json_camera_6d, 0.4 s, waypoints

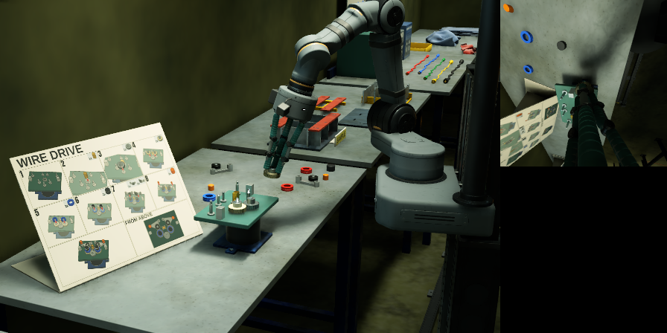R 61 -3 1768, -31 91 27, 89 18 42, 21. Base. Camera 699, 1 -95 -31
{"arm": {"position": [0.061, -0.003, 1.768], "rotation": [-0.332, -0.365, 0.870, 0.892, 0.178, 0.415], "gripper": 0.021}, "base": [0.000, 0.000, 0.000]}

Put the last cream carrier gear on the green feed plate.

{"arm": {"position": [0.007, 0.005, 1.700], "rotation": [-0.315, -0.272, 0.909, 0.921, 0.143, 0.362], "gripper": 0.011}, "base": [0.000, 0.000, 0.000]}
